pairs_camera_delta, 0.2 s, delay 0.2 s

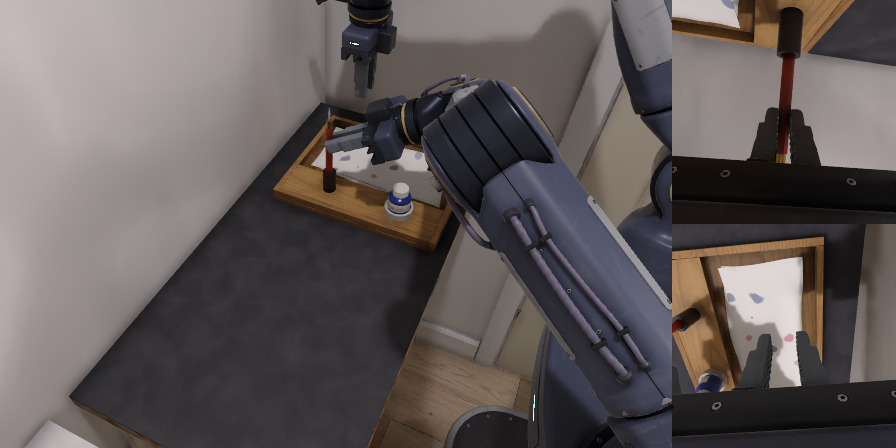R 51 -245 944, -1 69 73, 42 -66 63, 22. L -1 -133 867, -85 13 51, -28 69 -66, 10. Base. Camera 667, 1 -69 -73

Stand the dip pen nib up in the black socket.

R: position x=+0 y=+0 z=+0 | L: position x=+0 y=+11 z=+12 grip=-4 | base forward=+0 left=+0 turn_left=+0.0
